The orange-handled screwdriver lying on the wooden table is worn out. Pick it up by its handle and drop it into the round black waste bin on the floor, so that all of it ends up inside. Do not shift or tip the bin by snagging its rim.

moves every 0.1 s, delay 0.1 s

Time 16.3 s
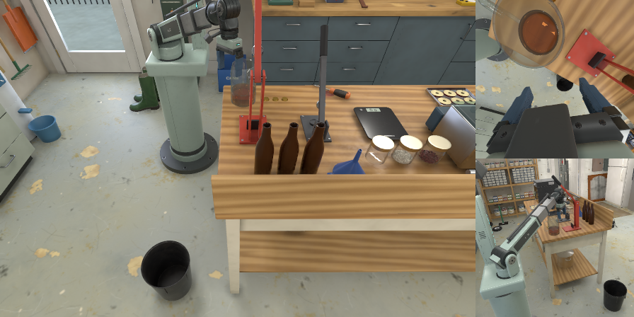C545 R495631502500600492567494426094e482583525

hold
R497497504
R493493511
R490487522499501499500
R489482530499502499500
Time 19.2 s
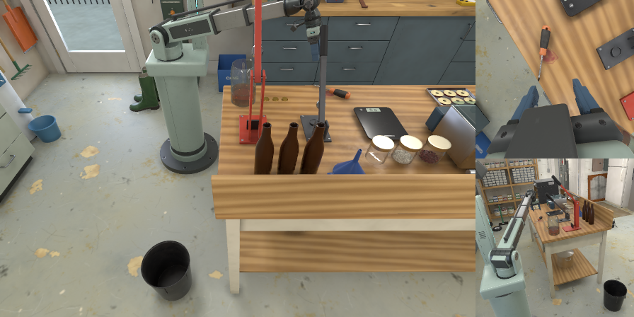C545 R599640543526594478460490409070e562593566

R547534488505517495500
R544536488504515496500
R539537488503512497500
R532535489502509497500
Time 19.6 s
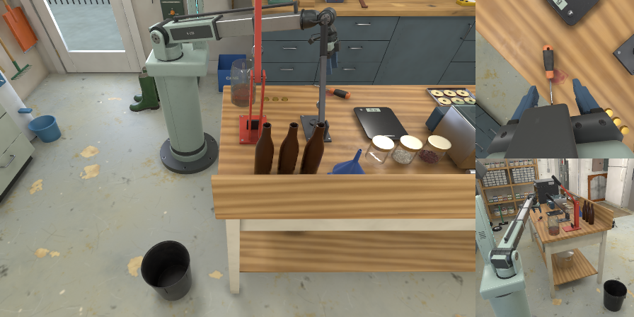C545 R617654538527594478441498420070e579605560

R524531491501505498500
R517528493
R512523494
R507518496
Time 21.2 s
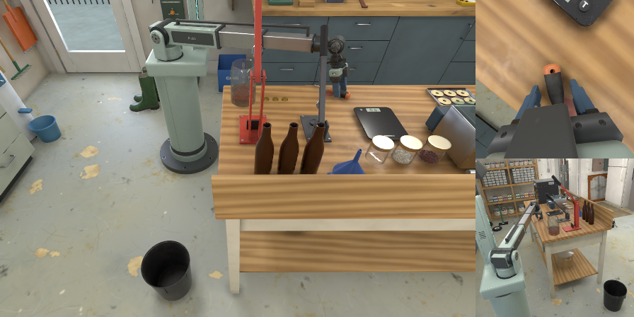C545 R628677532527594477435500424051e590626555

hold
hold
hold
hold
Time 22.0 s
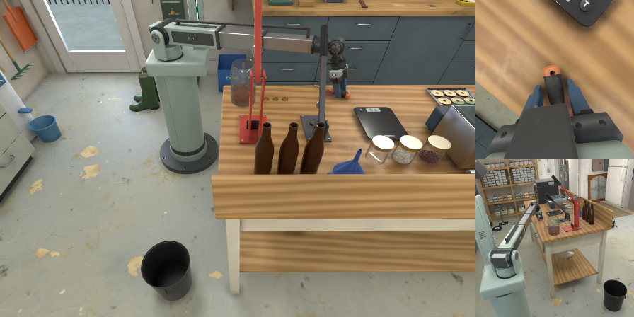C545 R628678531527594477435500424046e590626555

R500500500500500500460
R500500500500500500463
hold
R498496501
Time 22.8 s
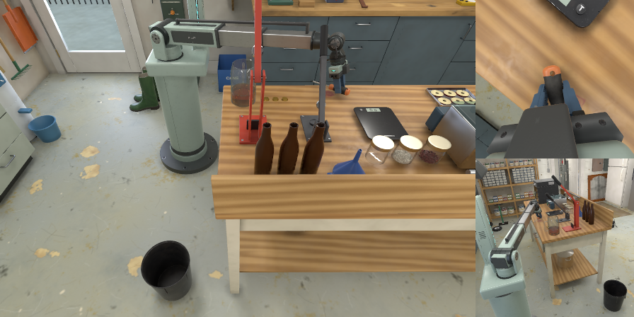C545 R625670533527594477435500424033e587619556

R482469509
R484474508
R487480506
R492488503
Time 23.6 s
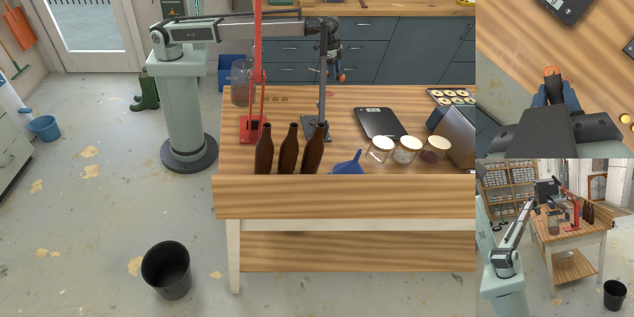C545 R618657537527594477435500424033e580608560

R496495501
R489486504501500501500
R480476507
R473468510
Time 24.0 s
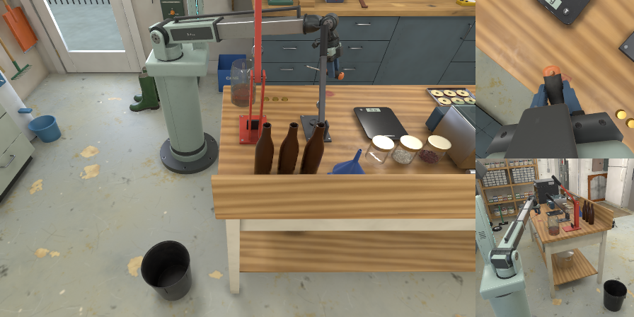C545 R614653538526594478435500424033e577604561

R466463513
R461461514
R457461514
R455463514
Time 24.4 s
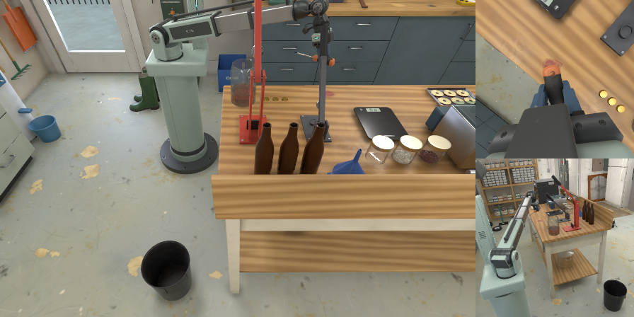C545 R599637544526594478435500424033e562590567

R453465514500500501500
R451467513
R450471512
R448474512
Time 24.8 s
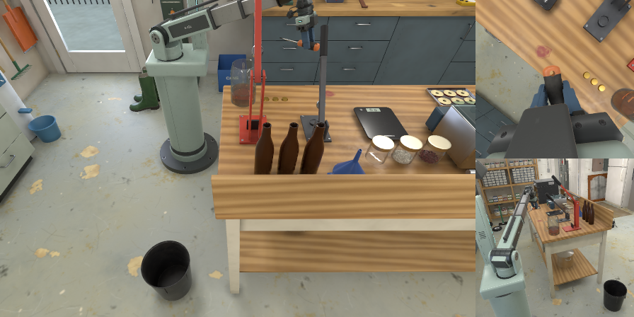C545 R579623550526594478435500424033e543579572

R446477511500501501500
R443481510
R443485508501502502500
R441487507
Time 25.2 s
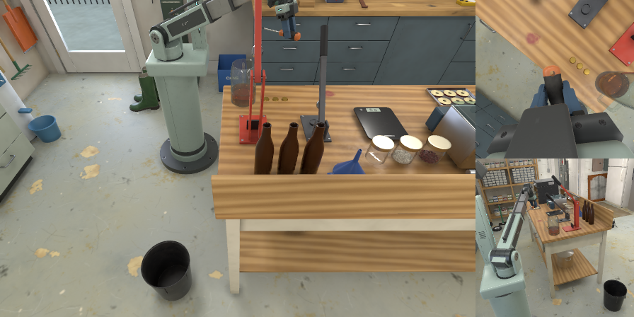C545 R556615554525594478434500425033e522573577

R441490505501503502500
R439493503500504501500
R440497501500504501500
R440500498500505501500
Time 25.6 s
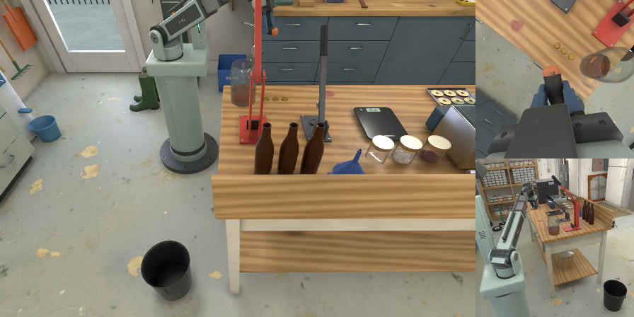C545 R531612556523595477431499428033e501571580

R440503495501506502500
R439506493501507502500
R441510489500508501500
R442513486500509501500
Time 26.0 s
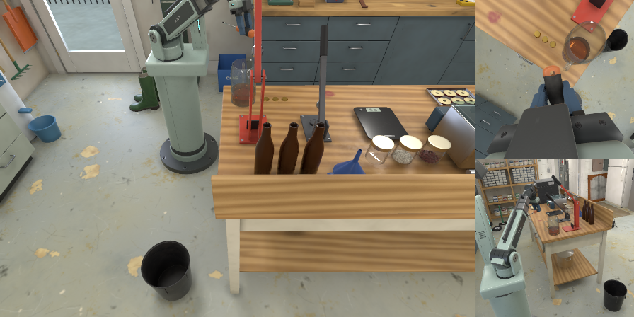C545 R507614554519595476424499435033e480574580

R445516481500510501500
R446519477500511501500
R451522473500511501500
R453525469500511501500
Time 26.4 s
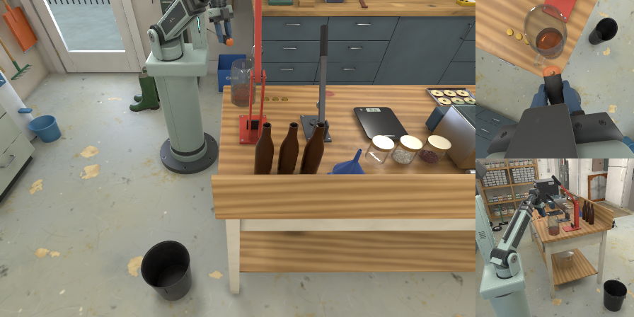C545 R485622545515595474416499446033e463582575

R458527465500511501500
R463529462500511501500
R466531458500510501500
R470531458499509500500
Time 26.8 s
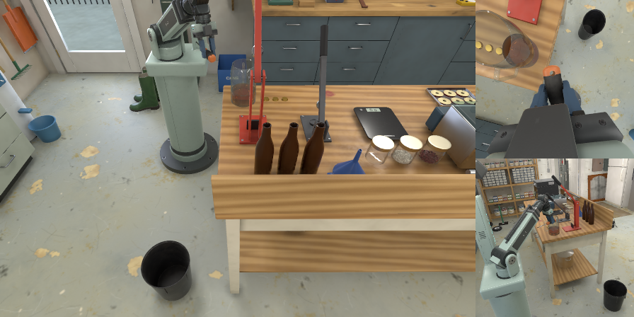C545 R469634531511596473409499459033e451591564

R472532456499509500500
R475533455499508500500
R478533454499507500500
R480534453498506500500
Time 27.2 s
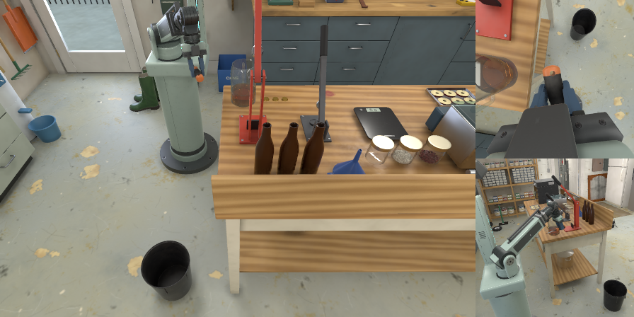C545 R458647513508595471405499470033e444602550

R481535452498506500500
R483535453497505500500
R484535452497504500500
R486536452496504499500
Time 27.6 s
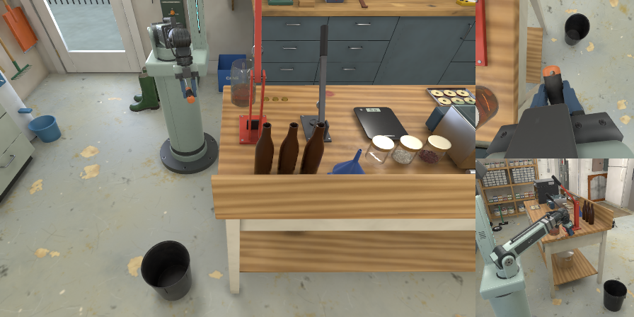C545 R450662494506594468403498477033e439614535

R487536452495504499500
R487537453495503499500
R487538452495502499500
R487537453494502499500
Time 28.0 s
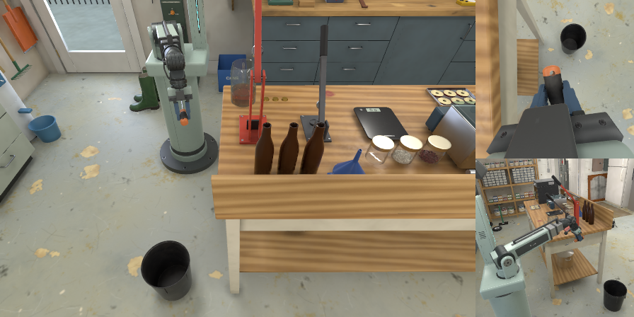C545 R444677475506592462402499481033e434627521

R487538452494503499500
R487539453494502499500
R488540453494502499500
R488539455494502499500
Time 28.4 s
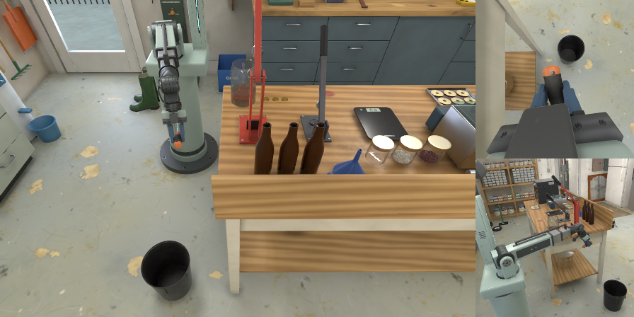C545 R438692457506588454401499484033e430642508

R488540454494502500500
R487540456494501500500
R488542456494501500500
R488542457494501499500
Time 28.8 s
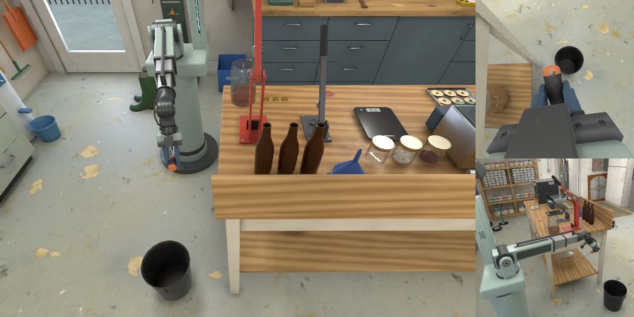C545 R433709439505584446401498486033e426658494

R488542457494501499500
R488541460494501500500
R487543459494501500500
R488543461494501500500
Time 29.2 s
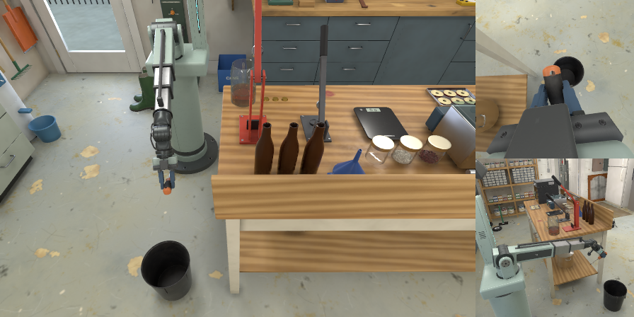C545 R427726422505579439401497488033e422676481

R488545460494501500500
R489544462494501500500
R488546462494501500500
R489546465494500500500
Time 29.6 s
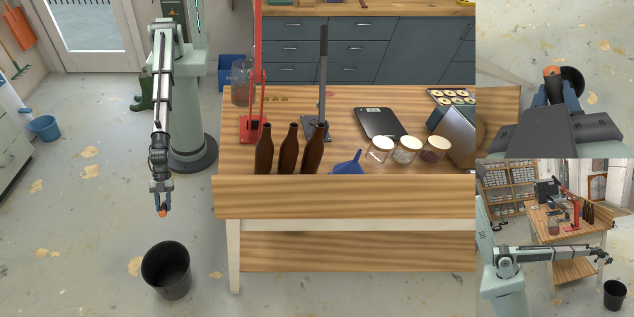C545 R422745406504574433401496490033e418695468

R489548465495500501500
R489548465495501501500
R489548467496501500500
R490550469496501500500
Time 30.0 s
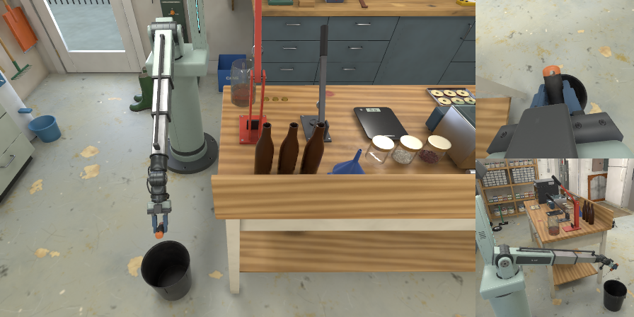C545 R417767390503568427401495491033e414716457

R490551470497501500500
R491552472498501500500
R492549476
R494545481499500500500
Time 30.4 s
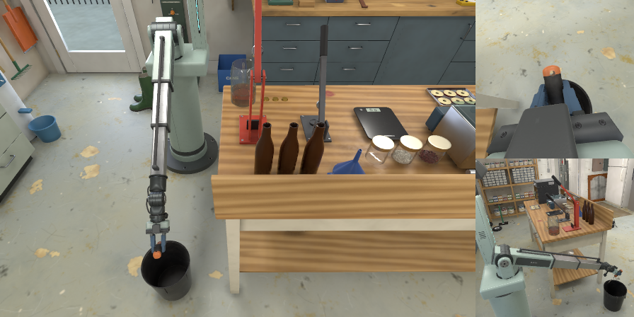C545 R414785380503566425400495492033e411736446

R496537488
R498528493
R499517497
R499508500
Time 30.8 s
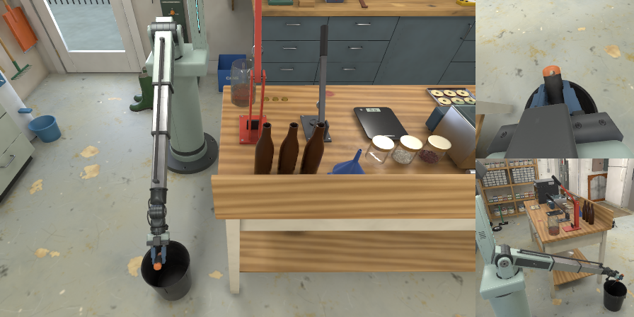C545 R413798376503566425400495492033e410748442

hold
R500500500
hold
R501505499
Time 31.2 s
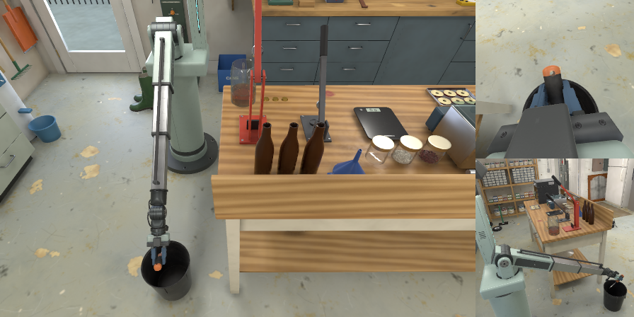C545 R412798376503566425400495492033e410749442

R501514499499501500500
R501527499
R501538498
R502542499
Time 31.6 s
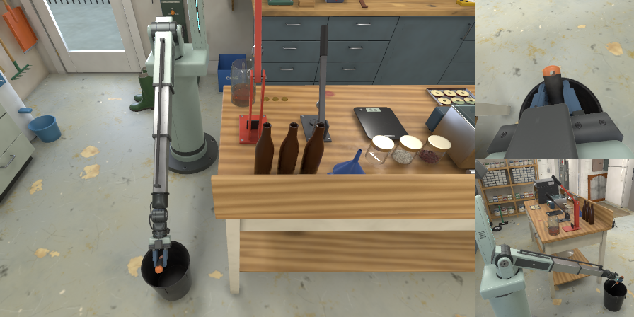C545 R413811376502565424400495493033e411758441

R501536499
R501528500
R500519500
R500512500
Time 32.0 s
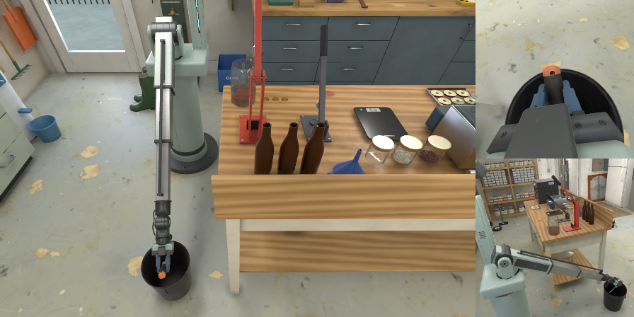C545 R413820376502565424400495493033e411770440

hold
hold
hold
hold
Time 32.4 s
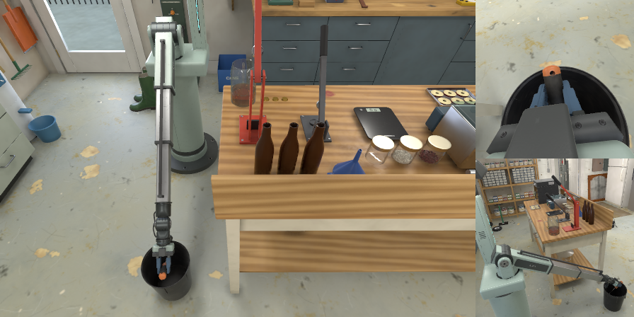C545 R413822376502565424400495493033e411771440

R500500500500500500525
hold
hold
hold
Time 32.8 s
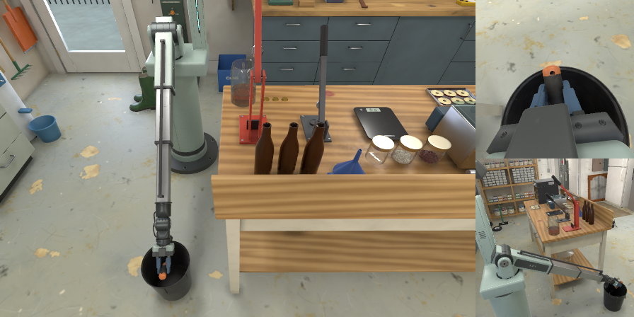C545 R413822376502565424400495493035e411771440

hold
hold
hold
hold
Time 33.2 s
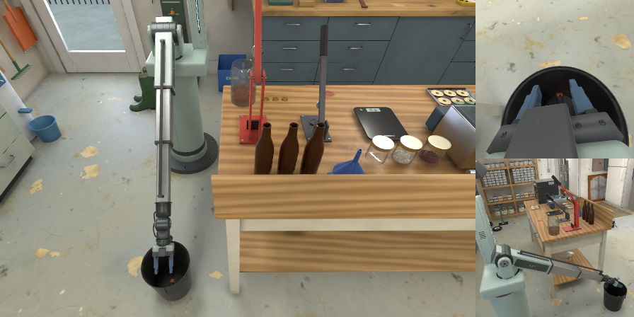C545 R413822376502565424400495493058e411771440

R500497501502500500536
R500491503504500500500
R500481506508500500500
R500471511513500501500
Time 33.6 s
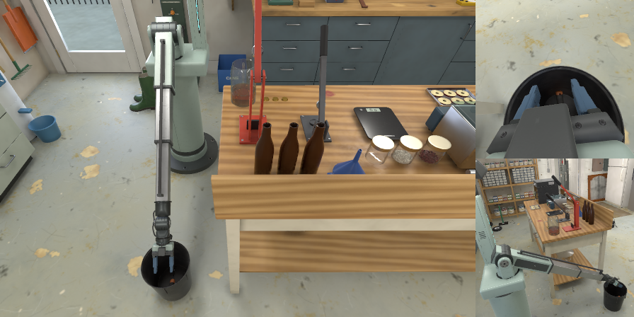C545 R413818377502569428400495492073e411765440

R500465515515500501500
R500465519516500501500
R500466522516500501500
R500466525517500501500
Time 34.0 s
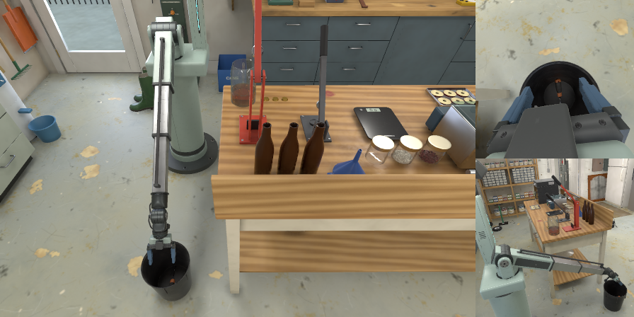C545 R413804384501583445400496491094e412745438

R499470527515500501500
R499472526513500500500
R500479521511500500500
R500484517509500500500
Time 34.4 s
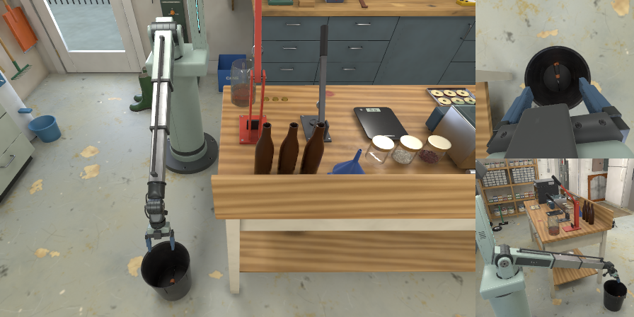C545 R413792395501592462400497491094e412730440

R500491511505500501500
hold
hold
hold
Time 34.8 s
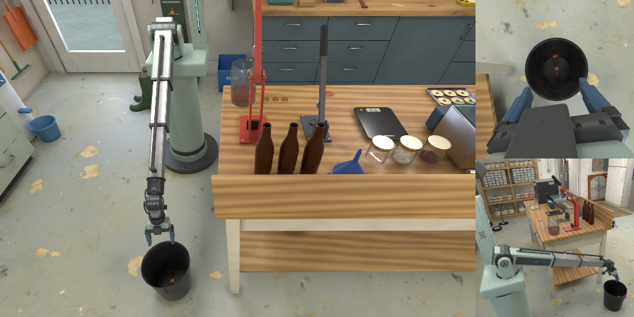C545 R413790397500594466401497490094e412727440

hold
hold
hold
hold
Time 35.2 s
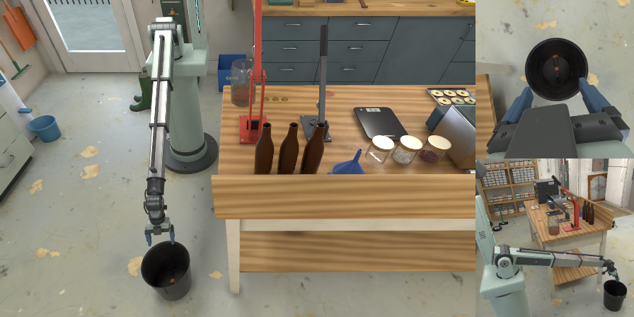C545 R413790397500594466401497491094e412727440

hold
hold
hold
hold
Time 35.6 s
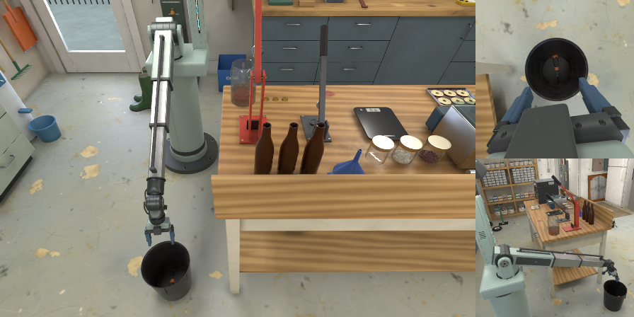C545 R413790397500594466401497491094e412727440

hold
hold
hold
hold
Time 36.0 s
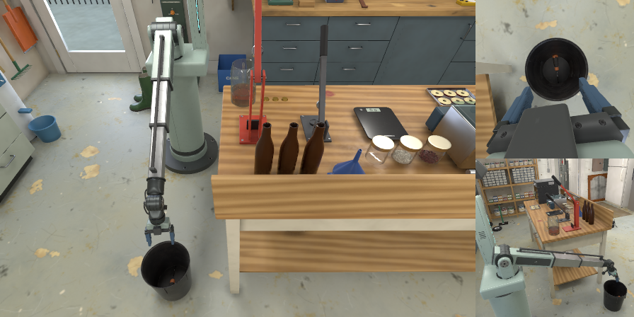C545 R413790397500594466401497491094e412727440

hold
hold
hold
hold
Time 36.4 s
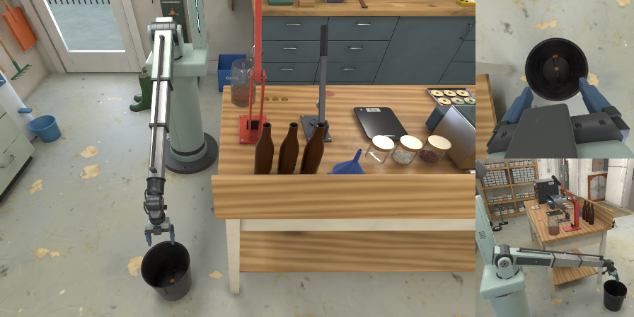C545 R413790397500594466401497491094e412727440

done
